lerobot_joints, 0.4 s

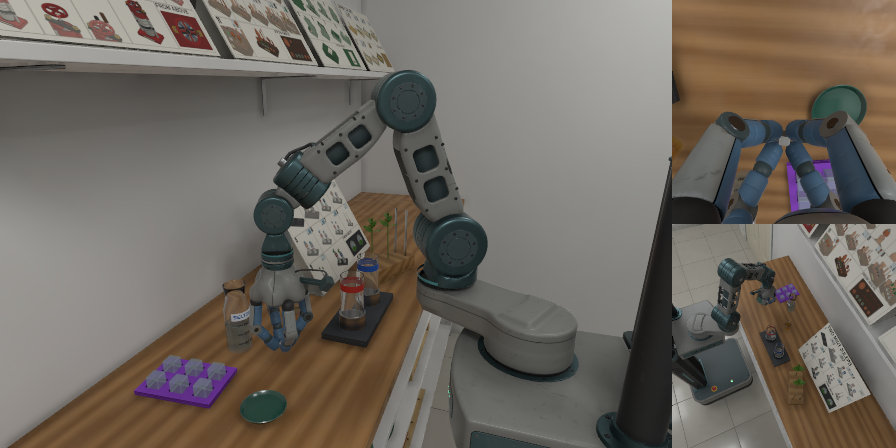R joints 28 -51 13 124 0 43 -21, 499 50 96, 0 1 -100, 71 70 1, 12, tips 0 -15 157, 16 0 157, 0 16 157, -16 0 157. Torso joints 582. Base. Camera 148 696 564, 32 -90 -31, -94 -33 -2
{"j1.pos": 28.0, "j2.pos": -51.4, "j3.pos": 13.0, "j4.pos": 123.5, "j5.pos": -0.3, "j6.pos": 43.1, "j7.pos": -21.2, "grip.pos": 8, "thumb_x.pos": 0.0, "thumb_y.pos": -15.5, "thumb_z.pos": 156.8, "index_x.pos": 16.2, "index_y.pos": 0.0, "index_z.pos": 156.6, "middle_x.pos": 0.0, "middle_y.pos": 15.9, "middle_z.pos": 157.4, "ring_x.pos": -15.5, "ring_y.pos": 0.0, "ring_z.pos": 157.2, "t1.pos": 581.9, "forward.pos": 0.0, "left.pos": 0.0, "turn_left.pos": 0.0}

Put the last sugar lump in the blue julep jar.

{"j1.pos": 37.5, "j2.pos": -48.9, "j3.pos": 3.8, "j4.pos": 125.3, "j5.pos": -0.2, "j6.pos": 51.0, "j7.pos": -33.1, "grip.pos": 0, "thumb_x.pos": 0.0, "thumb_y.pos": -11.4, "thumb_z.pos": 154.9, "index_x.pos": 10.1, "index_y.pos": 0.0, "index_z.pos": 153.6, "middle_x.pos": 0.0, "middle_y.pos": 8.1, "middle_z.pos": 154.0, "ring_x.pos": -9.5, "ring_y.pos": 0.0, "ring_z.pos": 153.9, "t1.pos": 581.9, "forward.pos": 0.0, "left.pos": 0.0, "turn_left.pos": 0.0}
